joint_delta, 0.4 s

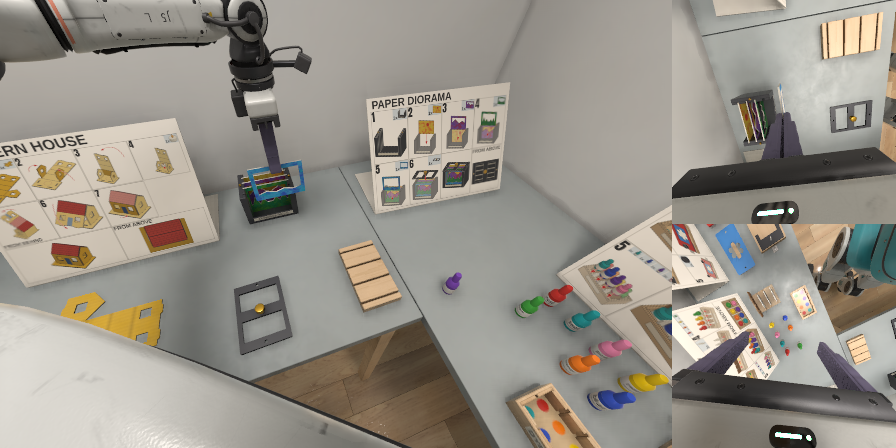R joints 7 124 19 104 -49 104 -157, 317 -397 396, 0 0 -100, 0 100 0, 128. L joints 115 43 -117 80 -70 84 -22, 534 292 197, -1 -1 -100, -81 -59 1, 2. Torso joints 382. Base. Head 18 49. Camera 144 24 527, 62 20 -76, 31 -95 0

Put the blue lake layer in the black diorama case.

R500501500499500501500500 L483511498406496517398499 B500500500
